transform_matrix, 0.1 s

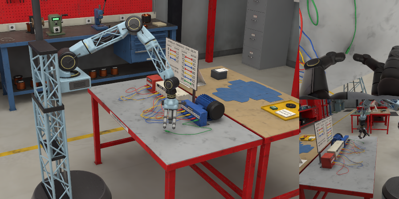R 639 -389 83, -3 -5 -100, -61 -79 5, 20, tips 0 -23 158, 30 123 159, 0 21 160, -30 125 157. Camera -655 -2411 1222, 45 81 -38, 87 -49 0
matrix: 0.796 -0.605 -0.026 0.639 -0.606 -0.794 -0.048 -0.389 0.008 0.054 -0.998 0.083; gripper: 0.020; thumb: 0.000 -0.023 0.158; index: 0.030 0.123 0.159; middle: 0.000 0.021 0.160; ring: -0.030 0.125 0.157

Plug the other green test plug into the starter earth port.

matrix: 0.585 -0.811 -0.028 0.631 -0.811 -0.584 -0.030 -0.388 0.008 0.040 -0.999 0.077; index: 0.030 0.125 0.157; ring: -0.030 0.124 0.157
